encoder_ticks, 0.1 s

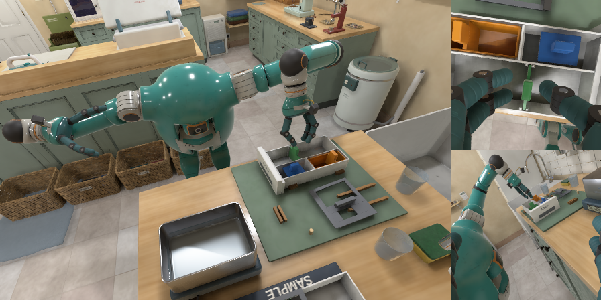R joints 1 72 61 122 -19 68 -115, 320 -272 238, 17 98 -7, 89 -19 -41, 126, tips 0 -75 146, 12 74 147, -12 74 147. L joints 141 108 -82 131 -76 95 -26, 410 332 127, 31 9 -95, 20 -98 -3, 26, tips 0 22 145, 12 -21 146, -12 -21 146. Torso joints 368. Base. Camera 880 54 598, -72 6 -69, 17 98 -10
2060,2871,2736,3436,1830,2825,741,126,0,-75,146,12,74,147,-12,74,147,3653,3278,1114,3537,1178,3132,1752,26,0,22,145,12,-21,146,-12,-21,146,368,0,0,2048

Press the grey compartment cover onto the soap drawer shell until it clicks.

2059,2871,2737,3436,1830,2825,741,126,0,-75,146,12,74,147,-12,74,147,3638,3239,1112,3480,1168,3155,1826,27,0,23,145,12,-22,146,-12,-22,146,368,0,0,2048
